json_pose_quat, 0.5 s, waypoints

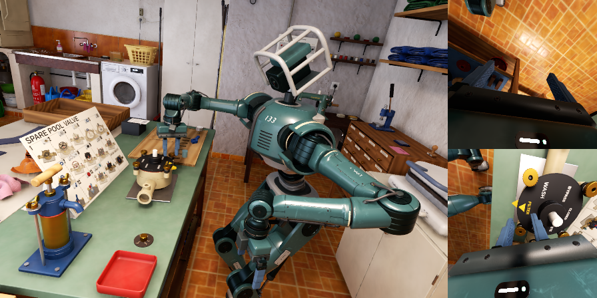R 454 -98 978, 0 0 -100, 99 13 0, 35. L 281 403 853, 0 0 -100, 0 100 0, 110. Base. Camera 571 916 1437, -29 -88 -38, -96 27 12
{"right": {"position": [0.454, -0.098, 0.978], "rotation": [0.000, 0.659, 0.752, -0.002], "gripper": 0.035}, "left": {"position": [0.281, 0.403, 0.853], "rotation": [0.000, 0.000, -1.000, 0.000], "gripper": 0.110}, "base": [0.000, 0.000, 0.000]}

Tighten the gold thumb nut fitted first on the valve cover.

{"right": {"position": [0.450, -0.116, 0.978], "rotation": [-0.003, 0.303, 0.953, -0.001]}, "left": {"position": [0.280, 0.403, 0.854]}}
